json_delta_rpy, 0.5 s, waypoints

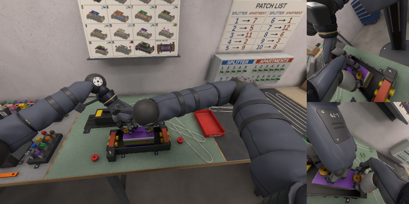R 461 -137 99, 1 0 -100, 84 -54 0, 20, tips 15 29 125, 24 63 126, 6 64 126, -10 40 66, -21 39 59. L 489 -40 98, 0 -1 -100, 68 74 -1, 20, tips 15 -30 124, 24 -64 126, 6 -64 125, -10 -40 66, -21 -39 60. Base. Head -20 39. Camera 132 -30 521, 73 -27 -63, -35 -94 0

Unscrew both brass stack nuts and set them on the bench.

{"right": {"position": {"x": -1.4, "y": -1.3, "z": -0.6}, "rotation": {"roll": -0.1, "pitch": 0.4, "yaw": 45.6}, "grip": 0.01, "thumb": {"thumb_x": 2.2, "thumb_y": 18.7, "thumb_z": -6.3}, "index": {"index_x": -1.1, "index_y": -8.5, "index_z": -3.1}, "middle": {"middle_x": -1.0, "middle_y": -7.8, "middle_z": -4.1}, "ring": {"ring_x": 0.0, "ring_y": 0.0, "ring_z": -5.3}, "little": {"little_x": 1.0, "little_y": 1.0, "little_z": -4.6}}, "left": {"position": {"x": -1.3, "y": 0.8, "z": -0.6}, "rotation": {"roll": 0.4, "pitch": 0.0, "yaw": 46.0}, "grip": 0.01, "thumb": {"thumb_x": 1.9, "thumb_y": -17.7, "thumb_z": -5.6}, "index": {"index_x": -1.4, "index_y": 9.8, "index_z": -3.5}, "middle": {"middle_x": 0.0, "middle_y": 8.0, "middle_z": -3.2}, "ring": {"ring_x": 0.0, "ring_y": 0.0, "ring_z": -4.6}, "little": {"little_x": 1.0, "little_y": -1.0, "little_z": -4.6}}}
